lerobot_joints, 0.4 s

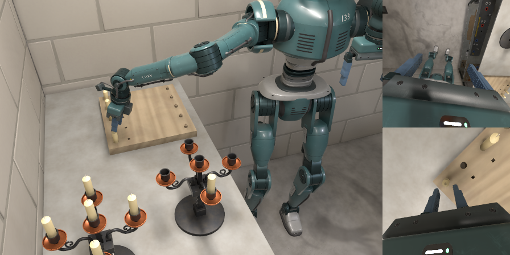R joints 95 38 110 77 81 54 -4, 177 -751 975, -8 -24 -97, -95 32 0, 33. L joints 117 12 -89 85 -64 99 -105, 417 -4 1257, 0 0 -100, 0 -100 0, 110. Torso joints 492. Base. Camera 1214 -563 1780, -77 7 -63, 10 99 -2
{"right_j1.pos": 95.5, "right_j2.pos": 38.0, "right_j3.pos": 109.8, "right_j4.pos": 77.1, "right_j5.pos": 81.3, "right_j6.pos": 53.9, "right_j7.pos": -4.5, "right_grip.pos": 30, "left_j1.pos": 117.3, "left_j2.pos": 12.5, "left_j3.pos": -88.6, "left_j4.pos": 84.9, "left_j5.pos": -63.9, "left_j6.pos": 99.2, "left_j7.pos": -105.0, "left_grip.pos": 100, "t1.pos": 492.4, "forward.pos": 0.0, "left.pos": 0.0, "turn_left.pos": 0.0}

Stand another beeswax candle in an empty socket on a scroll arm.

{"right_j1.pos": 94.0, "right_j2.pos": 38.9, "right_j3.pos": 111.3, "right_j4.pos": 75.5, "right_j5.pos": 81.6, "right_j6.pos": 53.2, "right_j7.pos": -4.0, "right_grip.pos": 30, "left_j1.pos": 117.3, "left_j2.pos": 12.4, "left_j3.pos": -88.6, "left_j4.pos": 84.8, "left_j5.pos": -63.9, "left_j6.pos": 99.2, "left_j7.pos": -105.0, "left_grip.pos": 100, "t1.pos": 492.3, "forward.pos": 0.0, "left.pos": 0.0, "turn_left.pos": 0.0}
